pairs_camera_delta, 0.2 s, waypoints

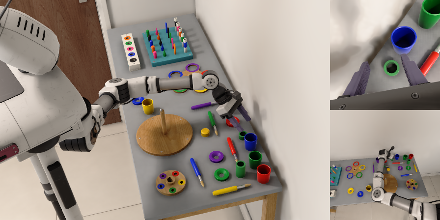R 312 54 1785, 61 76 22, -54 61 -59, 58. Base. Camera 1334, -10 -74 -67

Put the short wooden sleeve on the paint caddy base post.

position x=-1 y=+12 z=+6 rotation rx=+0.0 ry=+0.4 rz=+0.3 | base forward=+0 left=+0 turn_left=+0.0
